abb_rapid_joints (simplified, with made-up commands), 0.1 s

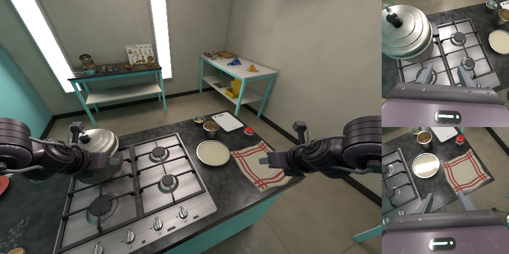R joints 118 83 -106 138 -74 -17 -38, 452 -282 1164, 58 0 -82, 1 -100 0, 62. L joints 124 85 -110 138 -75 -16 -39, 446 297 1163, 58 0 -82, 1 -100 1, 62. Torso joints 848. Base. Head 0 39. Camera 140 4 1571, 78 0 -63, 0 -100 0
T_ROB_R: MoveAbsJ [118.4,82.9,-106.0,137.7,-74.4,-17.2,-37.8], v10, fine, tool0;
T_ROB_R: g_MoveTo 62.0;
T_ROB_L: MoveAbsJ [123.6,85.4,-110.5,138.3,-74.9,-16.4,-38.8], v10, fine, tool0;
T_ROB_L: g_MoveTo 62.1;
Set_torso [848.4];
Set_base [0.0,0.0,0.0];
Set_head [0.0,39.0];

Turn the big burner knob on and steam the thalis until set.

T_ROB_R: MoveAbsJ [118.4,82.8,-105.9,137.8,-74.5,-17.1,-37.6], v20, fine, tool0;
T_ROB_L: MoveAbsJ [123.1,85.3,-110.7,138.6,-75.0,-16.8,-38.0], v20, fine, tool0;
Set_base [-0.1,-0.3,0.0];
